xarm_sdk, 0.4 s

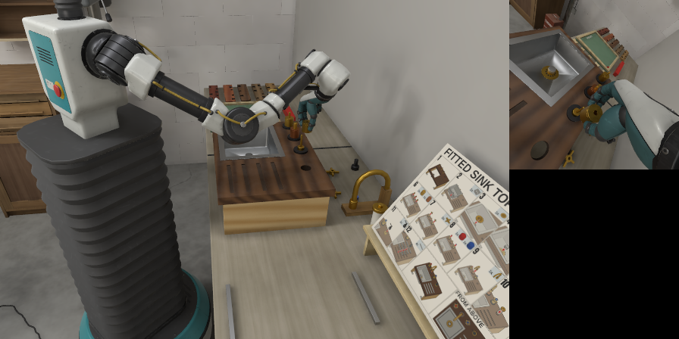R 507 -423 267, 0 0 -100, 47 88 0, 28, tips 15 25 124, 24 68 125, 6 68 125, -11 42 56, -22 42 51. Base. Camera -434 -1026 786, 63 56 -54, 67 -74 1
arm.set_servo_cartesian([507.0, -422.7, 266.7, 179.8, 0.0, 151.9])
arm.set_gripper_position(245)
arm.move_thumb(15.4, 25.3, 124.0)
arm.move_index(24.4, 67.6, 124.9)
arm.move_middle(6.4, 68.3, 124.9)
arm.move_ring(-10.5, 42.5, 55.7)
arm.move_little(-22.0, 41.9, 50.7)
base.move(0.0, 0.0, 0.0)

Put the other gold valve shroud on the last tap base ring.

arm.set_servo_cartesian([516.9, -396.4, 221.7, 180.1, -0.4, 159.6])
arm.set_gripper_position(117)
arm.move_thumb(17.2, 45.7, 118.0)
arm.move_index(22.7, 57.0, 122.1)
arm.move_middle(6.1, 57.6, 121.1)
arm.move_ring(-10.8, 42.8, 55.5)
arm.move_little(-21.6, 41.9, 50.6)
base.move(0.2, 0.0, 0.0)
